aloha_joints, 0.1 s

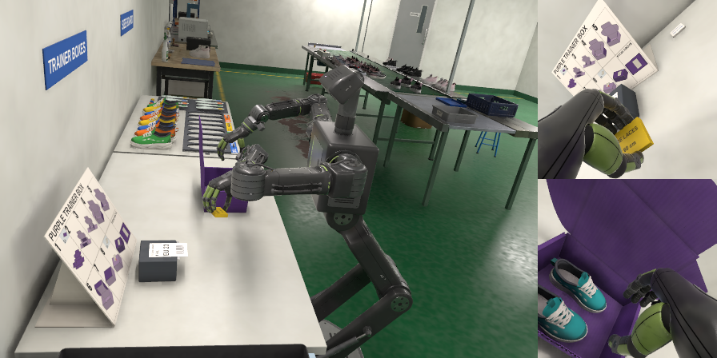R joints 54 102 -56 130 78 -47 26, 378 -368 167, 4 1 -100, 98 20 4, 57, tips 15 11 124, 21 83 125, 4 83 125, -13 83 121, -28 86 109. L joints 90 19 -96 121 50 -114 110, 427 72 148, 9 21 -97, -95 -29 -15, 40, tips 14 -17 124, 21 -72 126, 4 -72 126, -13 -71 122, -28 -68 109. Torso joints 393. Base. Camera 437 1419 839, -12 -91 -39, -99 8 12
[1.579, 0.339, -1.673, 2.116, 0.872, -1.984, 1.914, 0.41, 0.014, -0.017, 0.124, 0.021, -0.072, 0.126, 0.004, -0.072, 0.126, -0.013, -0.071, 0.122, -0.028, -0.068, 0.109, 0.934, 1.773, -0.982, 2.267, 1.361, -0.827, 0.449, 0.59, 0.015, 0.011, 0.124, 0.021, 0.083, 0.125, 0.004, 0.083, 0.125, -0.013, 0.083, 0.121, -0.028, 0.086, 0.109, 0.393, 0.000, 0.000, 0.000]

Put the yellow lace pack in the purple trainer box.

[1.703, 0.186, -1.752, 2.093, 0.990, -1.914, 1.972, 0.26, 0.014, -0.034, 0.121, 0.021, -0.063, 0.124, 0.004, -0.067, 0.124, -0.013, -0.069, 0.122, -0.028, -0.068, 0.109, 0.938, 1.774, -0.985, 2.267, 1.362, -0.828, 0.447, 0.59, 0.015, 0.011, 0.124, 0.021, 0.083, 0.125, 0.004, 0.084, 0.125, -0.012, 0.084, 0.121, -0.028, 0.085, 0.110, 0.393, 0.000, 0.000, 0.000]
